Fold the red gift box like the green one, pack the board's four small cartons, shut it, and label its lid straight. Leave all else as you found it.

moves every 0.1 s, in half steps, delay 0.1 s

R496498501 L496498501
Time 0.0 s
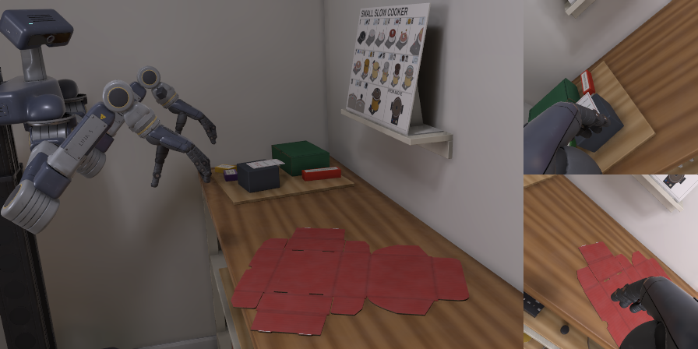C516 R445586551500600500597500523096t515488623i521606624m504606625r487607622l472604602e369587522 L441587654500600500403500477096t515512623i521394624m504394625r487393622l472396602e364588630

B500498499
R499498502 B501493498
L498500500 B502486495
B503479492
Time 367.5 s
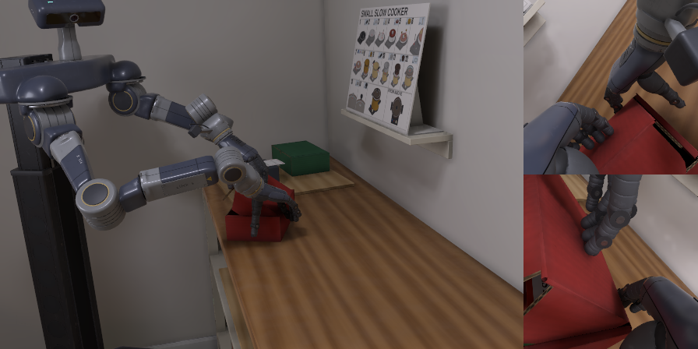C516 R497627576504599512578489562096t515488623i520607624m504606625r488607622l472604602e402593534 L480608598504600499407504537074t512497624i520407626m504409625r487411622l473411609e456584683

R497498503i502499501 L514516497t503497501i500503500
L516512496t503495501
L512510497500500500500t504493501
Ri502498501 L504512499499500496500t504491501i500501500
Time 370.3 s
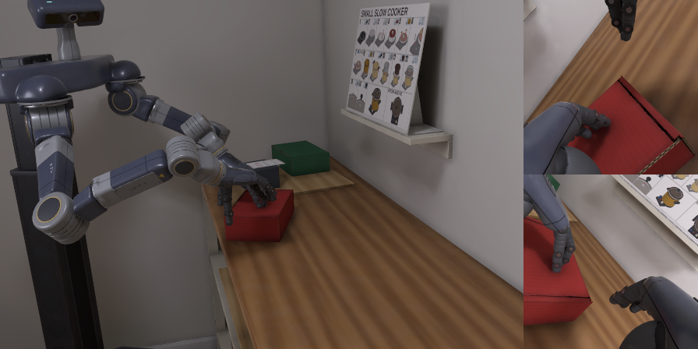C516 R480607555526595519575468558096t515488623i521602626m504606625r488607622l472604602e383596526 L476619599501600499406502535096t514512623i521395624m504388625r487394622l472396602e453590685

R426466500511498487500e438534518 L492436550497506495500m500504500
R460482504507498494500 L485448578495508487500t501500500m500501499
R485494506 L482458598494510485500
L481462602494510485500e473512604
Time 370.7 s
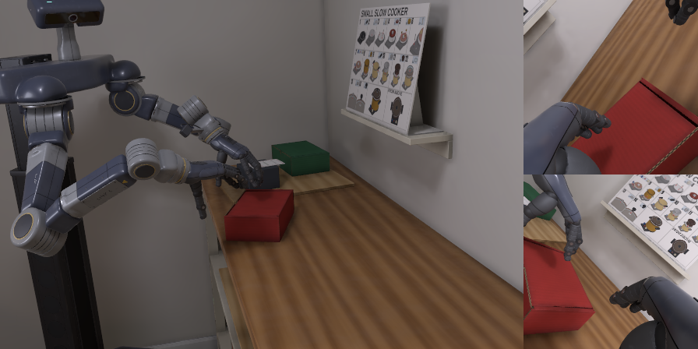C516 R467600555534590526572457555096t515488623i521601626m504606625r488607622l472604602e367605529 L474606614509600496409510540096t515512623i521396625m504394625r487394622l472396602e452589699

L481462602492510484500e460510609
L480466592494510485500e453514601
L485480555498506490500
L494494518
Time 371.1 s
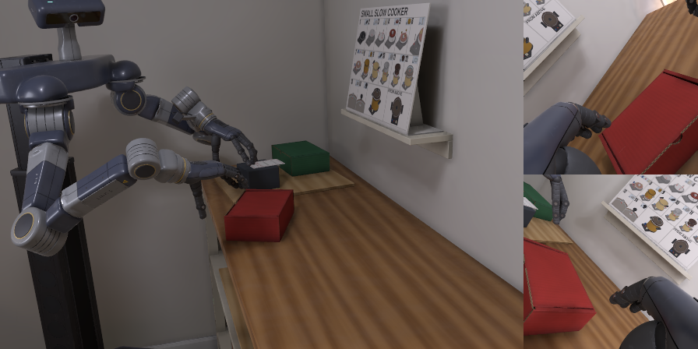C516 R467601555534591526572458555096t515488623i521601626m504606625r488607622l472604602e367605529 L471599631519598490413521545096t515512623i521396625m504393625r487394622l472396602e445591716

hold
L500500498500500502500
hold
hold
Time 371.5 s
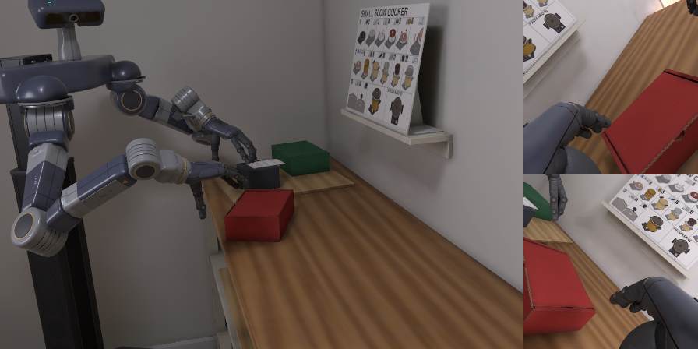C516 R467601555534591526572458555096t515488623i521601626m504606625r488607622l472604602e368605529 L471599631518598490413521545096t515512623i521396625m504393625r487394622l472396602e444591718

hold
hold
L500500502
hold
L500500502
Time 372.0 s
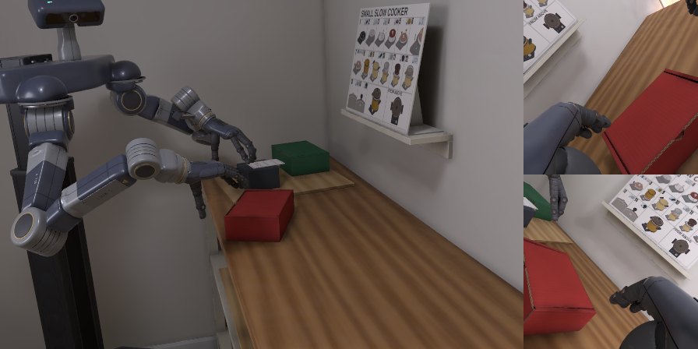C516 R467601555534591526572458555096t515488623i521601626m504606625r488607622l472604602e368605529 L471599632518598490413521545096t515512623i521396625m504393625r487394622l472396602e444591718

hold
hold
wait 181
L502498510500498502500t500498501i500501500m500501500l500501500
L530496546503490518500t500486501i500509500m500510500r500509500l500507504
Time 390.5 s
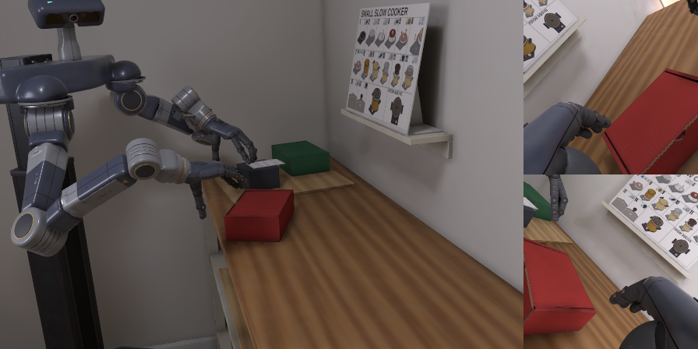C516 R467601555534591526572458555096t515488623i521601626m504606625r488607622l472604602e368605529 L471599632518598490413521545096t515512623i521396625m504394625r487394622l472396602e444591718

L563492583507480535500t500483501i500511500m500513500r500512500l500508504
L576490602508474541500i500510499m500512500r500511500e500466533
L576492604509474543500t500489500i500510500m500512500r500511500l501507503e505460528
L574494603507474542500t500486500i500513500m500512500r500511500l500508503e507462519
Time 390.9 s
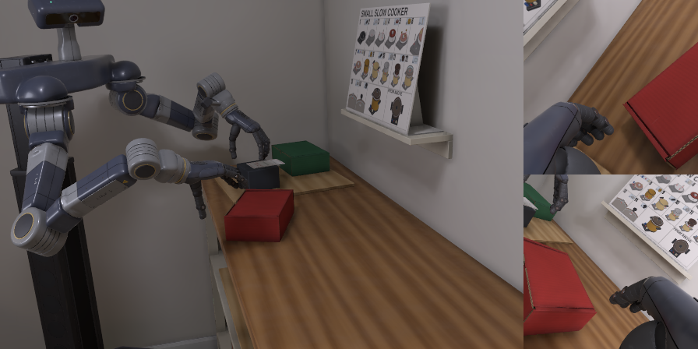C516 R467601555534591526572458555096t515488623i521601626m504606625r488607622l472604602e368605529 L483598650494600496405495531072t515495624i521409625m504407625r487406622l472404606e443587724

L571498600506476540500t500486500i500513500m500512500r500511500l500516502e509464512
L568506596508476539500t500488500i500512500m500512500r500511500l500515501e515464502
L567514592509476537500t500492500i500510500m500512500r500512500l500511500e519460495
L564522591509478535500t500499500i500505500m500505500r500511500e522458490
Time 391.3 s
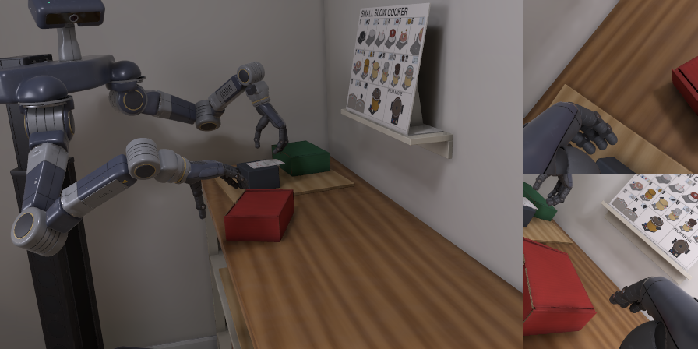C516 R467601555534591526572458555096t515488623i521601626m504606625r488607622l472604602e368605529 L498598671463593497408464513040t515480624i521425625m504423625r487421622l472421609e445579727

L562526587507478535500t500498500i500504500m500505500r500506500l500505500
L555524579506480531500m499500500r500503500
L549520570507482527500t500491498i500505499m500502499
L537516557507486519500t500498500i500502500m500501500
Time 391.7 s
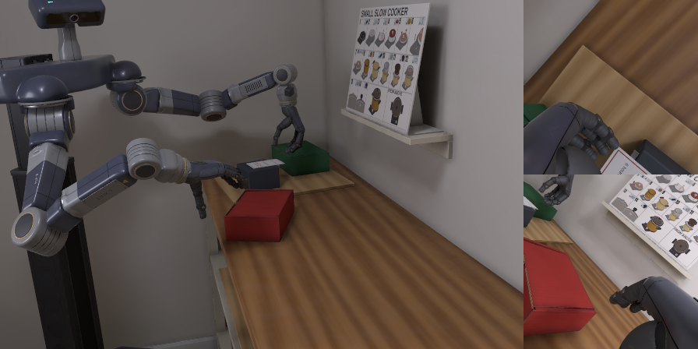C516 R467601555534591526572458555096t515488623i521601626m504606625r488607622l472604602e368605529 L510603689441581494419441497032t515477624i521430625m504428625r487429622l472427609e450570723

L518508530504494509500t500501500i500499500m500502500
L502502510502498501500
L496500501
hold
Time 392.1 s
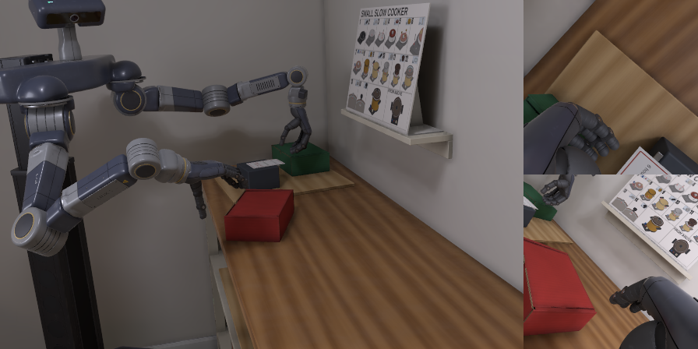C516 R467601555534591526572458555096t515488623i521601626m504606625r488607622l472604602e367605529 L514604695436576493424435492030t515476624i521430625m504430625r487429622l472427609e454565717

L496508499499500504500
L493530498498498515500
L488546495497498521500
L482544492499498521500
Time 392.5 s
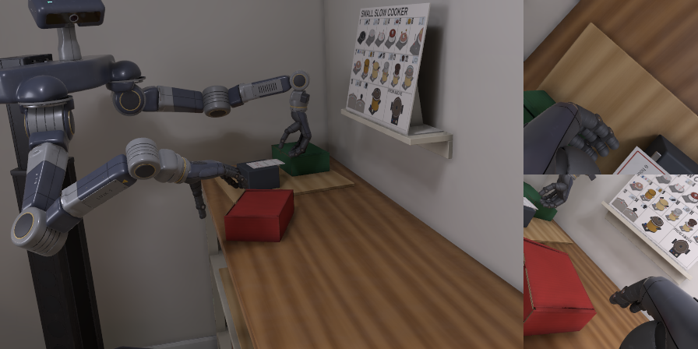C516 R467601555534591526572458555096t515488623i521601626m504606625r488607622l472604602e367605529 L513609694430571491429430492031t515476624i521430625m504430625r487429622l472427609e455566715

L475532492498500517500
L473522492499500513500
L476514494500500508500
L487508497
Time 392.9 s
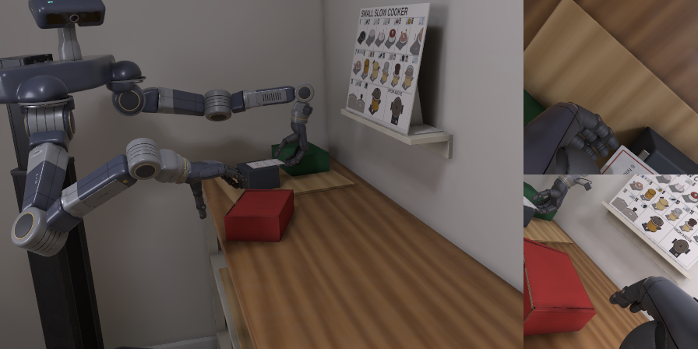C516 R467601555534591526572458555096t515488623i521601626m504606625r488607622l472604602e367605529 L508615693422562490438422492031t515476624i521430625m504430625r487429622l472427609e456568711

L496502499
hold
hold
hold
L496498501
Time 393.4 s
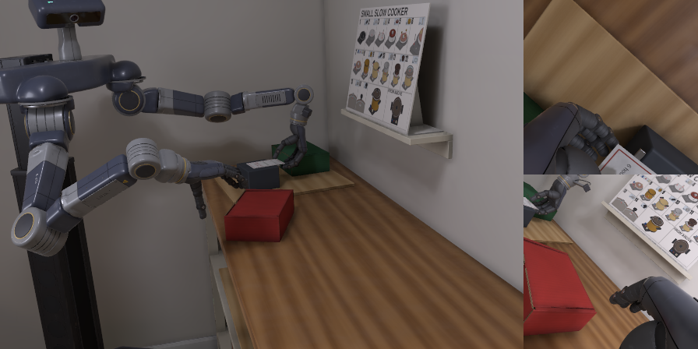C516 R467601555534591526572458555096t515488623i521601626m504606625r488607622l472604602e367605529 L508616692422562491439421492031t515476624i521430625m504430625r487429622l472427609e456569711

L496498499
L496498499
hold
L496498501
hold
Lt500498500i500502500m500502500r500504500l500503500
Lt500496500i500505500m500504500r500506500l500505500
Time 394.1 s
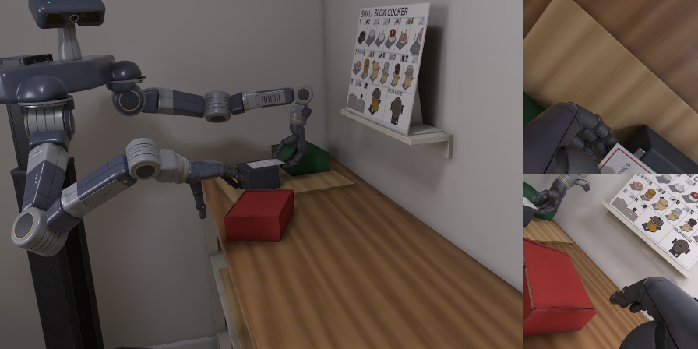C516 R467601555534591526572458555096t515488623i521601626m504606625r488607622l472604602e367605529 L507616692422562490439421492031t515476624i521430625m504430625r487429622l472427609e455570712

Lm500504500r500506500l500505500
Lt500496500i500505500m500504500r500506499l500505500
Lt500497500i500505500m500504500r500506499l500505500
Lt500497500i500505500m500504500r500506500l500505500
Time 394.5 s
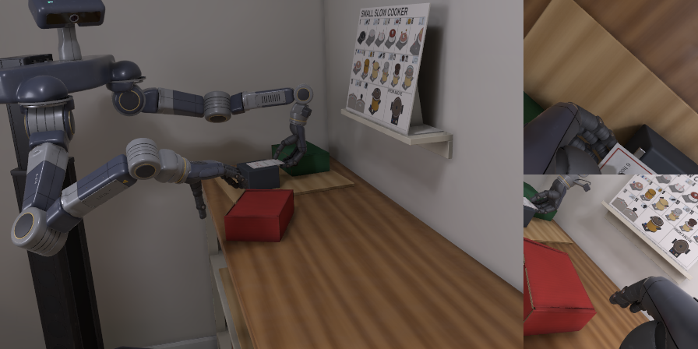C516 R467601555534591526572458555096t515488623i521601626m504606625r488607622l472604602e367605529 L507616692422562490439421492022t515472624i521435625m504435625r487436622l472433609e455570712

Lt500497500i500505500m500504500r500505500l500505500
Lt500496500i500505500m500504500r500505500l500505500
Lt500496500i500505500m500504500r500505500l500505500
Lt499496500i500505500m500504500r500505500l500505500
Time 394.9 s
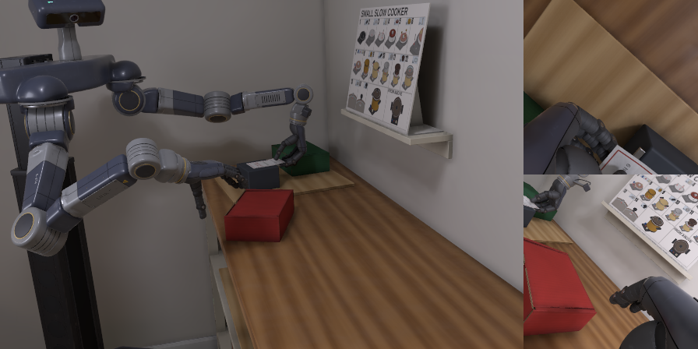C516 R467601555534591526572458555096t515488623i521601626m504606625r488607622l472604602e367605529 L507616692422562490439421492011t516468624i521442625m504440625r487444622l472440609e455570712

Lt499496500i500505500m500504500r500504500l500505500
Lt500496500i500505500m500504500l500505500
Lt500496500m500505500l500503500
Lm500505500
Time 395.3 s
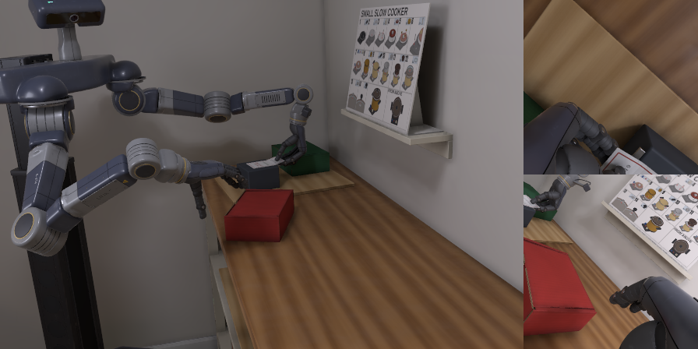C516 R467601555534591526572458555096t515488623i521601626m504606625r488607622l472604602e367605529 L507616692422562490439421492003t515464624i521447626m504445625r487448622l472446609e455570712

Lt500496499i500503499m500499500r500504500l500504500
Lt501491497i500505498m500499499
Lt502486495i499508497m500500499r501503499
Lt502485495m500502499r501504498
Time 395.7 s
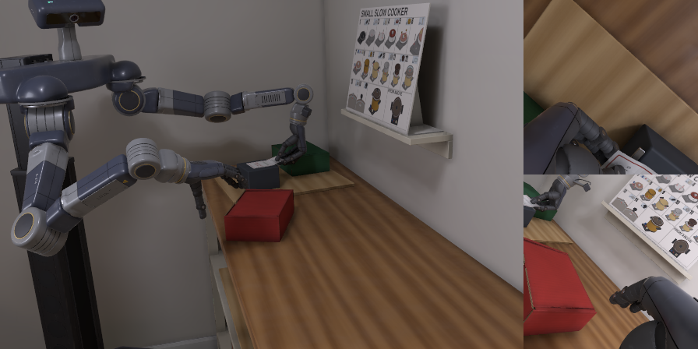C516 R467601555534591526572458555096t515488623i521601626m504606625r488607622l472604602e367605529 L507616692422562490439421492000t515463624i521450625m504447625r487450622l472450609e455570711

Lm500503499
Lr501503498
hold
Lm500501500
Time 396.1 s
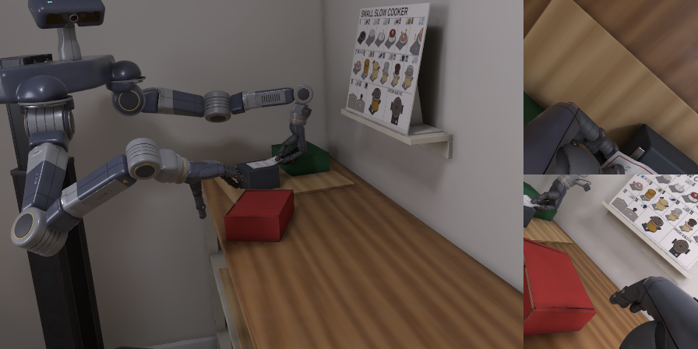C516 R467601555534591526572458555096t515488623i521601626m504606625r488607622l472604602e368605529 L507615692422562490439421493000t515462624i521451625m504449624r487450622l472451609e456570711

Lr500502499
L498500500500500500500
hold
Lt502486495
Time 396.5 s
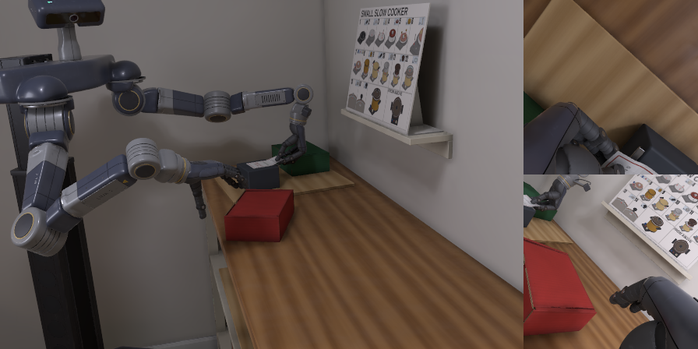C516 R467601555534591526572458555096t515488623i521601626m504606625r488607622l472604602e368605529 L507615692422561490439421493000t515462624i521451625m504449624r487450622l472451609e456569711

hold
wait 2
L498488500
L498474500
L498460500t502486495m500502499r501503499
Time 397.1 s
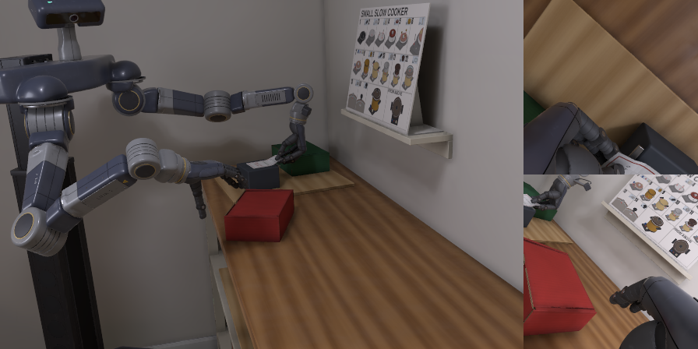C516 R467601555534591526572458555096t515488623i521601626m504606625r488607622l472604602e368605529 L507614692421561490439421493000t515461624i521451625m504448624r487450622l472451609e456569711

L498448500
L494434500m500503499e505462503
L491422498i500508497m501503498e501450506
L491414498e502428508
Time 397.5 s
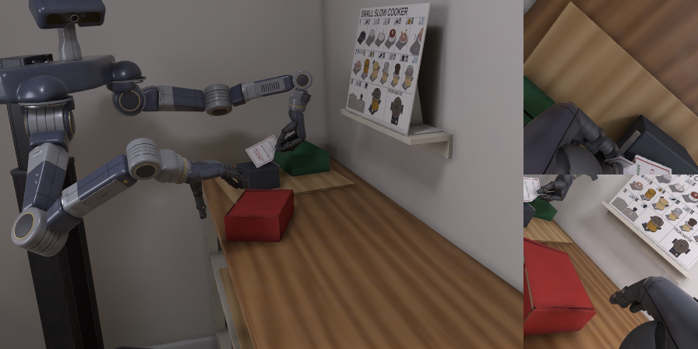C516 R467601555534591526572458555096t515488623i521601626m504606625r488607622l472604602e368605529 L507600692422562491439421493000t514459623i521450625m504449624r488453621l472451609e456561713

L491416498e497414505
L494444501e500436498
L496478501
hold
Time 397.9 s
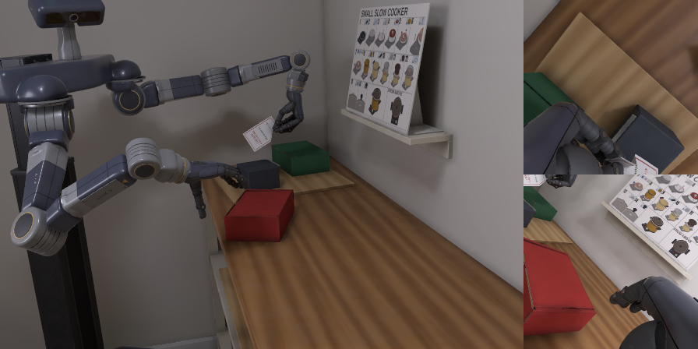C516 R467601555534591526572458555096t515488623i521601626m504606625r488607622l472604602e367605529 L506588692422562491439421492000t515459623i522451625m505449624r488453621l472451609e456548714

hold
hold
hold
hold
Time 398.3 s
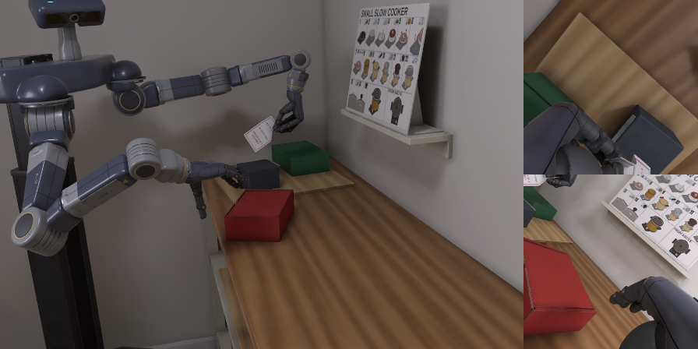C516 R467601555534591526572458555096t515488623i521601626m504606625r488607622l472604602e368605529 L506588692422561490439421493000t515459623i522451625m505449624r488453621l472451609e456548714

L496500499
hold
hold
Rl501497502 Lt503489496i498508497m500503499
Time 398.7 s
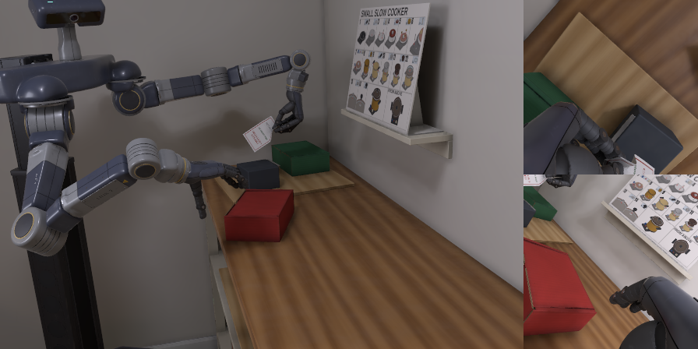C516 R467601555534591526572458555096t515488623i521601626m504606625r488607622l472604602e367605529 L506588691422561490439421493000t515459623i522451625m505449624r488453621l472451609e456548714

Rt511507502i500509497m500502500
Rt542532499i502521491m500511498r499506498l500500501
Rt559563483i504535478m500526493r498514495l496506496
Rt544584463i505530478m500535485r496528485l493511492
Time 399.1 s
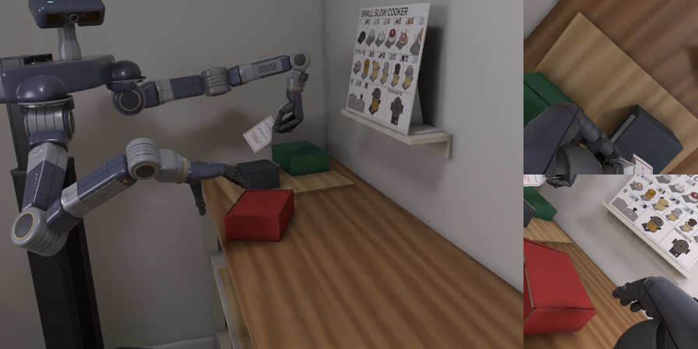C516 R467601555534591526572458555094t544506625i522615620m504614625r487610621l472603603e367605529 L506588691422561490439421493000t515459623i521451625m505449624r488453621l472451609e456548714

Rt500585453m500528484r496529480l489519484
Rt480557466i502509491m500516488l491518482
Rt483526482m500509492r499510491l494510489
Rt491508495i501506493m500506495r499505496 Lt503489496i499507497
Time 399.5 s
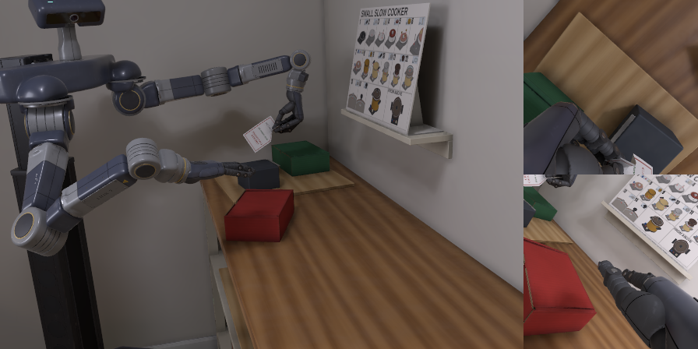C516 R467601555534591526572458555028t562600576i526638604m504647608r483641601l462621589e367605529 L506588691422561490439421493000t515459623i521451625m505449624r488453621l472451609e456548714

Rt495502500m500505495l499502497 Lt503491497
Rr500501499 L494500493500512500500t503493498i499505498r499499500
L494500483498526499500t504491498i500504499m500502499
Rt500500499 L491498471498542499500t504491497
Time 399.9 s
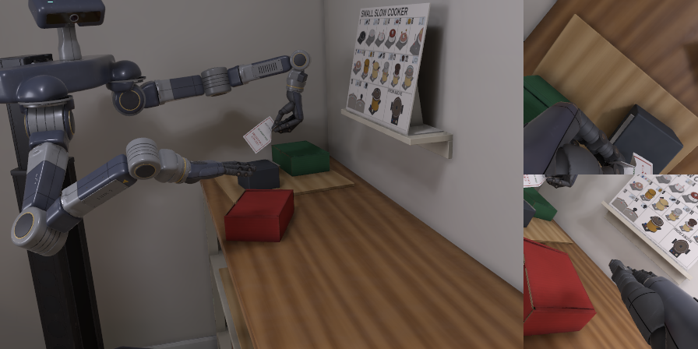C516 R467601555534591526572458555028t555604575i527640601m504653602r482645598l461620589e367605529 L505588691421561495439421497000t514461624i520452625m505450624r488452621l472451609e456548714

Ri500503496r500500499 L488498462496554499500
L486498452494562500500e511496468
Rr500499500 L484498444492568502500e508494465
Rr500499500 L480498437492570502500e509498463
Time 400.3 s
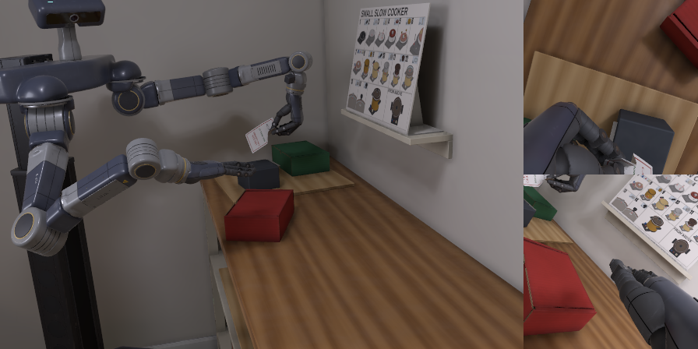C516 R467601555534591526572458555028t556603574i526640601m504654602r483642601l461620588e367605529 L504588683426562526443422525000t515460624i522450625m504450624r487452621l472451609e458548709

Rt500501500r500503496 L477500434490570502500e511502462
L476500432489572505500e510496458
Rr499505494 L476498430489572507500e507496455
L475500428489572507500e508494450
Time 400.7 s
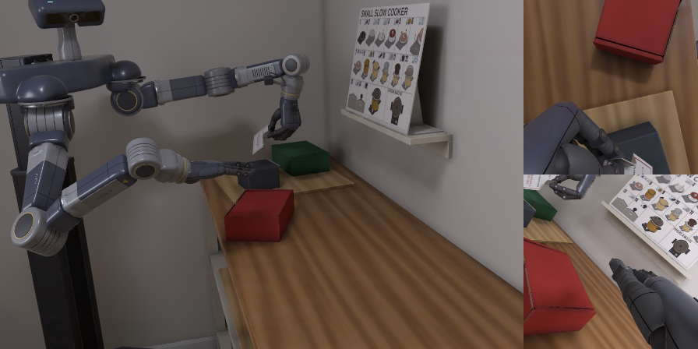C516 R467600555534591526572458555028t556604574i526640601m504654602r483641602l461621588e367605529 L500588669447563557469423556000t515460624i522450625m504450624r487452621l472451609e460548701

L473500426490572509500e508494444
L473500426492572510500i499506497e504492441
L471500427493574512500e504492435
R507502504498492500500 L471502427493574514500t503490497i499507497m500503498e501484430
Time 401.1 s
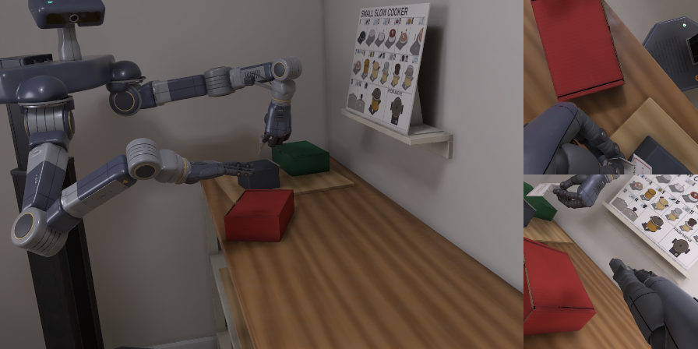C516 R467601555534591526572458555028t556604574i526640601m504654602r482642602l461621588e367605529 L496588653480565573510427567000t515459624i521450625m504450624r487452621l472451609e461546690

R521510509498484500500 L473502428496574516500t503489497e494480427
R528514511498480500500 L474504430498574517500t503489496i499509497e491484424
R528514511498478500500 L474504432500574516500m500503498e487486425
R525514510497476503500 L473506437502574516500i498510496e483484426
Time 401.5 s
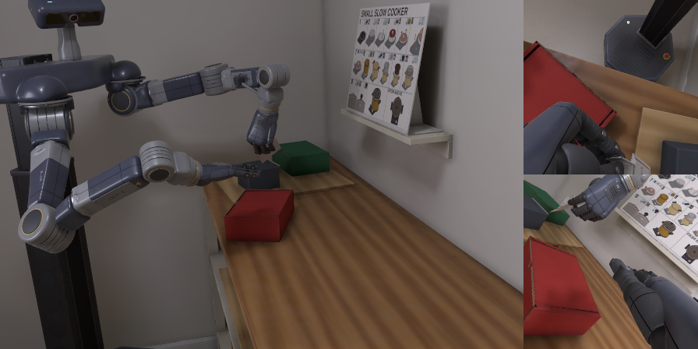C516 R472603556530591529565459564028t556604574i526640601m504654602r482642602l461621588e373603527 L492589637514566574553432550000t515458624i522450626m504450623r487452621l472451609e460542675

R527512510496478501500 L474506439504576517500t503488496i498510496m500503499e477488427
R528512511498478500500 L475508442506576517500e476492432
R526514514498478500500 L476510448508576516500e478496438
R528512513496478501500 L480512454510576516500e478500448
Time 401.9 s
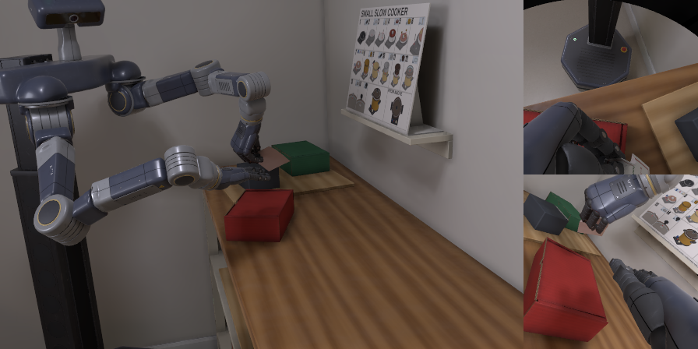C516 R478606558523592532553461575028t556604574i526640601m504654602r482642602l461621588e383598526 L488591622545567559579440508000t515459624i522450626m504451623r487452621l472451609e456539660

R528514511497478503500 L481514457512576515500e480502455
R528514511497478503500 L482516463516576513500e483500465
R528514511498478500500 L486520470517578510500
R526512512498478500500 L490522484519578510500
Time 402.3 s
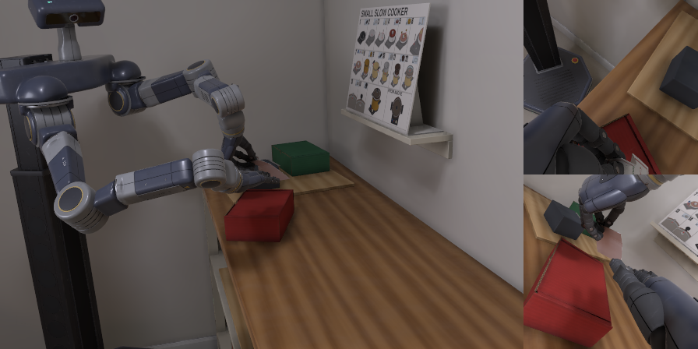C516 R484610560516593533540463584028t556604574i526640601m504654602r482642602l461621588e394592528 L485595611565568534574450456000t515459624i522450626m504451623r487452621l472451609e451539651

R526512512496478501500 L494524500520576507500
R528512513496478501500 L496522507519568503500e507488519
R528512513496478501500 L498520509515556502500e505484519
R517508508498486500500 L498516507511540501500
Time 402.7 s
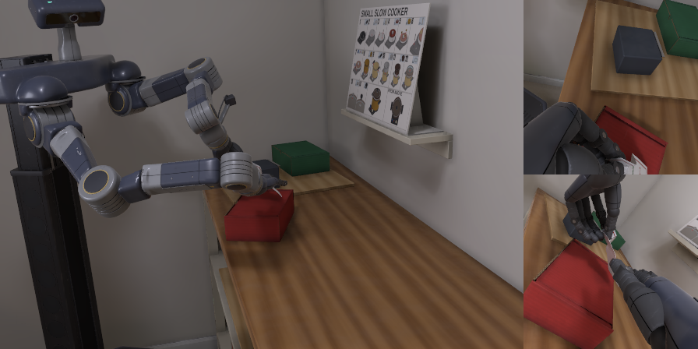C516 R491614563508594534523465591028t556604574i526640601m504654602r482642602l461621588e410582534 L485601609573568502537464414000t515459624i522450626m504451623r487452621l472451609e452536655

L497510505508528500500
L497506503504516499500
R497498503
hold
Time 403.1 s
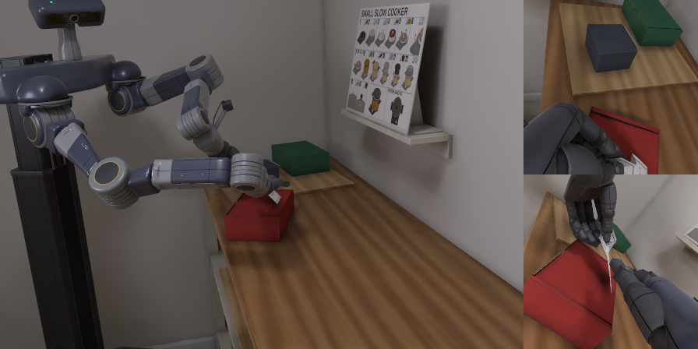C516 R492614563508594534521465591028t556604574i526640601m504654602r482642602l461621588e412581535 L485602609573568495524467409000t515459624i522450626m504451623r487452621l472451609e453536656

L499498502500498500500
hold
L499500502
hold
L499498504
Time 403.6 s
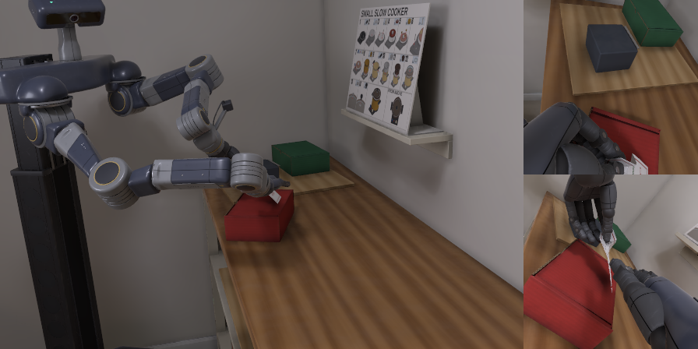C516 R492614563508594534521465591028t556604574i526640601m504654602r482642602l461621588e412581535 L485602609573568495525467409000t515459624i522450626m504451623r487452621l472451609e453536656

L501498506
hold
hold
R497498503
